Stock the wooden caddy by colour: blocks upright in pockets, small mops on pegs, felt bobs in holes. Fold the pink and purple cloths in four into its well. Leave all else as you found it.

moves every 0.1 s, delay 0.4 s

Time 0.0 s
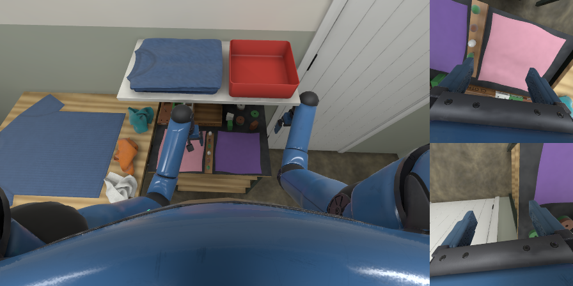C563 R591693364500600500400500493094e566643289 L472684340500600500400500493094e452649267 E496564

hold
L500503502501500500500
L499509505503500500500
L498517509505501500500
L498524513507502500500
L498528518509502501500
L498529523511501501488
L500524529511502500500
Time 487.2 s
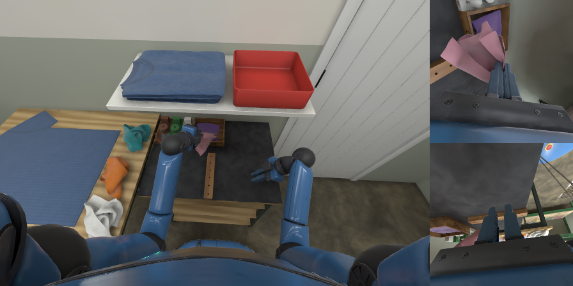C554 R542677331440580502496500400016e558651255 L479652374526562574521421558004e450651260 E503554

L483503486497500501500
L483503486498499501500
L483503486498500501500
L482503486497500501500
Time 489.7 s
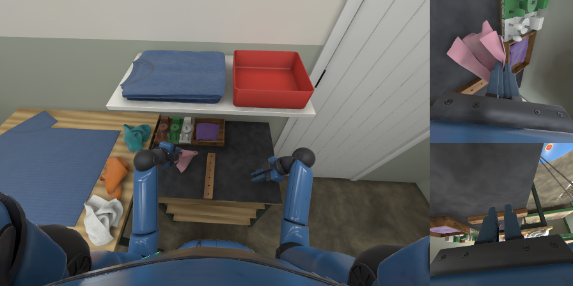C554 R542677331440580502496500400016e558651255 L458664358523572565524431568004e447652246 E503554

L501511496498498501500
L501510495498498501500
L501510495498498501500
L501509494498498501500
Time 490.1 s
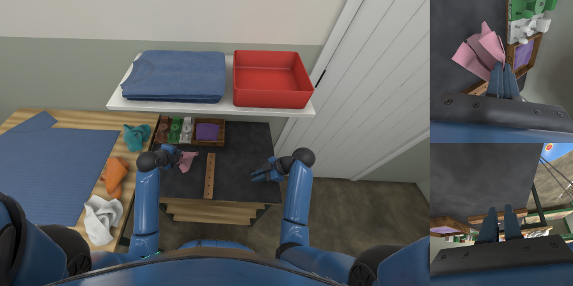C554 R542677331440580502496500400016e558651255 L458669358521574564524433570004e447652245 E503554

L501509493497497500500
L501509493497496500500
L501508492498496501500
L501508491498497501500
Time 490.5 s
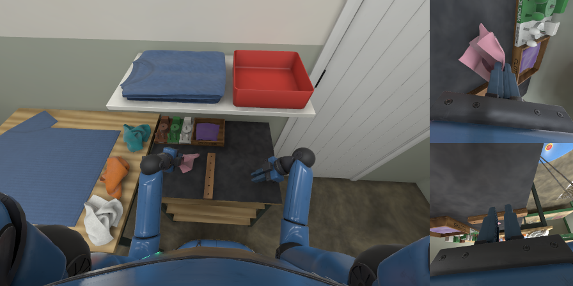C554 R542677331440580502496500400016e558651255 L458673356519576562523435573004e447652244 E503554

L501507492498497501500
L501508492498496500500
L501508491498496500500
L501507491498497501500
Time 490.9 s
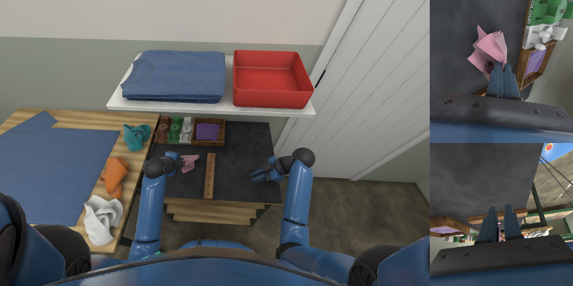C554 R542677331440580502496500400016e558651255 L459677353515578560519438576004e447652241 E503554

L501507492498497501500
L501508491497497500500
L502508491497497500500
L502507491498496500500
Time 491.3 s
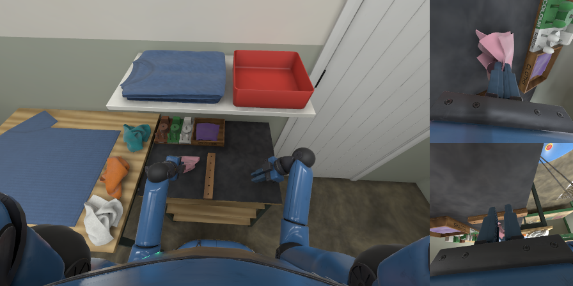C554 R542677331440580502496500400016e558651255 L459680349511580559515440579004e446652237 E503554

L501507491498496500500
L501507491498497500500
L501507491498497500500
L501507491498497500500
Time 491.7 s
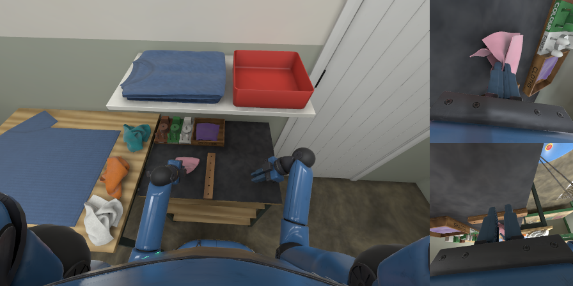C554 R542677331440580502496500400016e558651255 L460684345508582556511443581004e446651235 E503554

L501508491498497501500
L501507492498497501500
L501506493498497500500
L501504495
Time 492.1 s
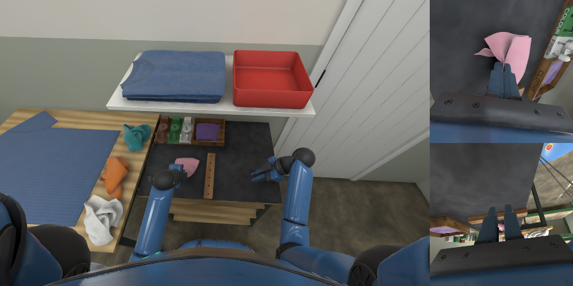C554 R542677331440580502496500400016e558651255 L460687341505584554507446584004e445651231 E503554

L501502497499499500500
hold
hold
hold
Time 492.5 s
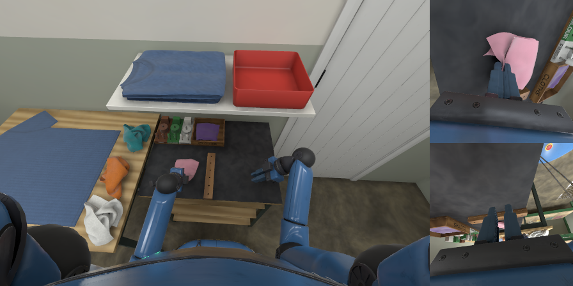C554 R542677331440580502496500400016e558651255 L461690338502585552504448585004e444650230 E503554

L500497502501500500500
L500494504
L501491506502500500500
L501489508503500500500
L501488508503500499500
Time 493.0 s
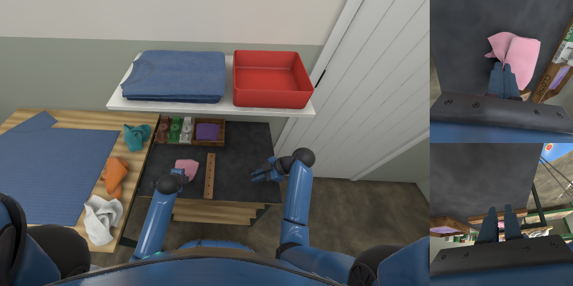C554 R542677331440580502496500400016e558651255 L461690338502585552504448585004e443650230 E503554

L501488508503500499500
L501488508503500500500
L501488509503500500500
L501488509503500500500
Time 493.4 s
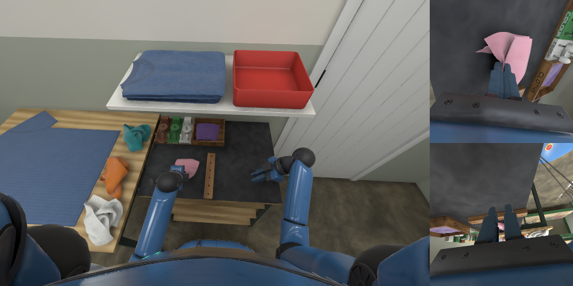C554 R542677331440580502496500400016e558651255 L461686341502583555504445583004e444651231 E503554

L501488509504500500500
L501488509504500500500
L501489509503499500500
L502489509504499500500
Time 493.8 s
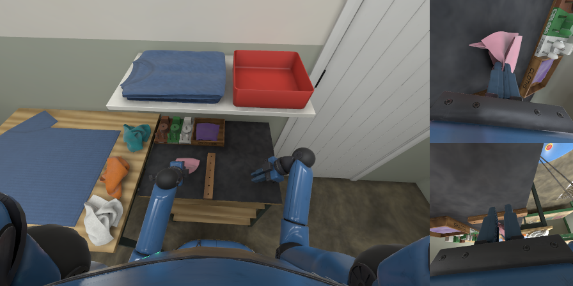C554 R542677331440580502496500400016e558651255 L462681344502581559503441581004e444651233 E503554

L502489510505500500500
L502489511505501499500
L502490511505500499500
L502490511505500500500
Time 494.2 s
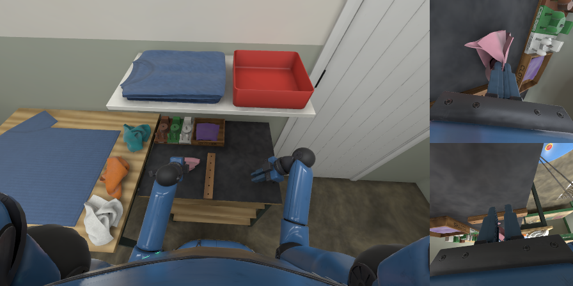C554 R542677331440580502496500400016e558651255 L462676348502578563503437578004e445651236 E503554

L503490511505500500500
L503490511505500500500
L502490511505500500500
L502490511505500499500
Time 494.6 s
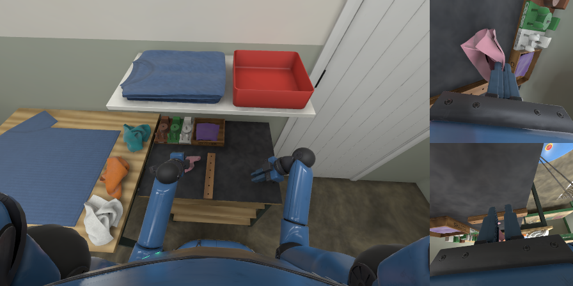C554 R542677331440580502496500400016e558651255 L463671353503573569503431573004e445652238 E503554

L502490511505500499500
L502490511505500500500
L503490511505500500500
L503490510505500500500
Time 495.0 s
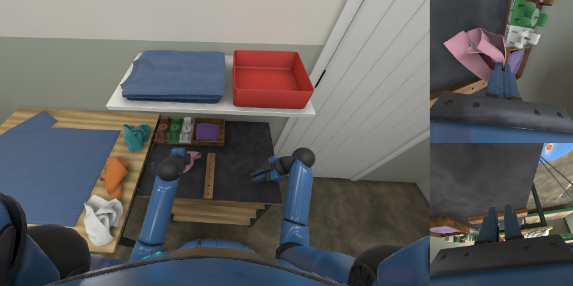C554 R542677331440580502496500400016e558651255 L464667358503567574503426567004e446652240 E503554

L503490511505500500500
L503490511505500500500
L503490511505500499500
L503490511505500499500
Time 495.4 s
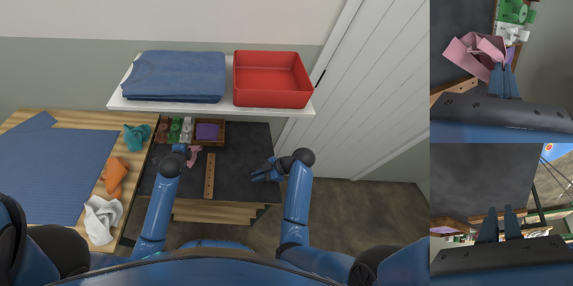C554 R542677331440580502496500400016e558651255 L465662364503561579503421561004e446652244 E503554

L503491510505500500500
L503492508504500500500
L502494506503500500500
L501497503
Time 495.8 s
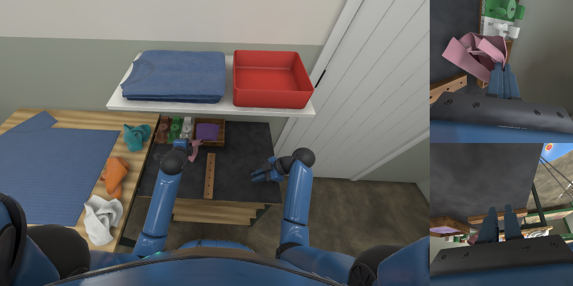C554 R542677331440580502496500400016e558651255 L466658368503556583502417556004e447652246 E503554

hold
L500500500
hold
hold
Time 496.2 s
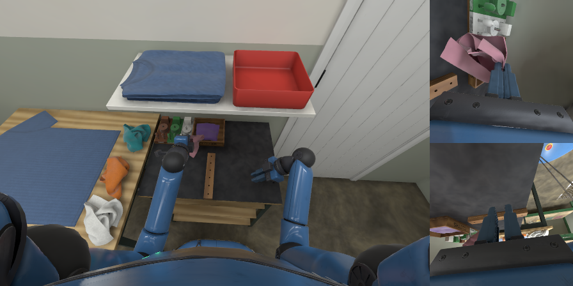C554 R542677331440580502496500400016e558651255 L467656371503552586502414552004e447652248 E503554

hold
hold
hold
hold
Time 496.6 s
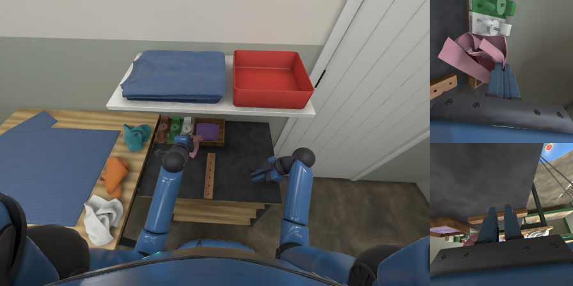C554 R542677331440580502496500400016e558651255 L467656372503552586502414552004e447652248 E503554

hold
hold
hold
hold
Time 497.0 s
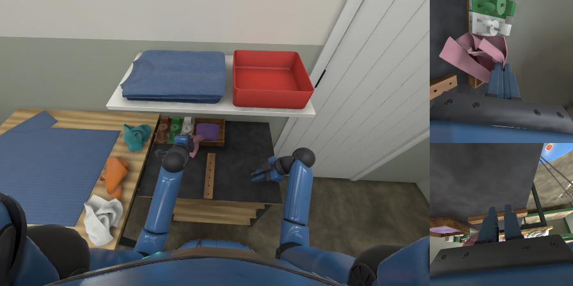C554 R542677331440580502496500400016e558651255 L467656372503552586502414552004e447652248 E503554

hold
hold
hold
hold
hold
